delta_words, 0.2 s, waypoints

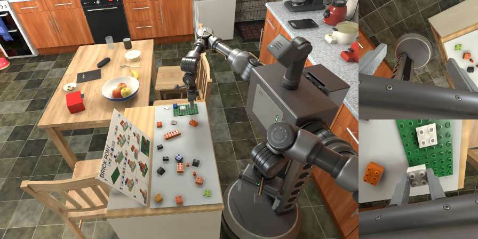R -3 1006 1162, 0 100 -1, -8 1 100, 30. L 200 777 412, 0 100 0, -81 0 58, 110. Base. Camera 1078, -6 69 72, 100 8 0

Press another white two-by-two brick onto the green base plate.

R right 6 down 15 away 27 tipaway 0 close 29 L near 1 B500500500
